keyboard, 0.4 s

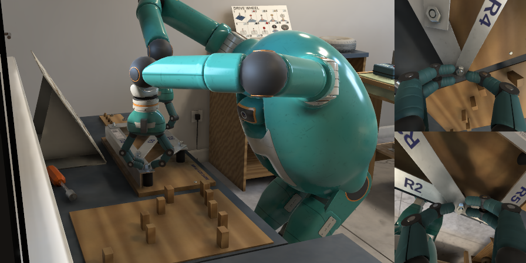R -108 449 1451, -1 100 0, -77 0 63, 17, tips 0 -18 130, 12 16 130, -12 17 131. L -117 449 1129, 0 100 0, 100 0 -6, 17, tips 0 18 130, 12 -17 131, -12 -16 130. Base. Camera 504, 0 30 95, 100 -1 0

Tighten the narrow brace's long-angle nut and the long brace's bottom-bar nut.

R> d4 q45 x1 L> d4 w2 q46 x1
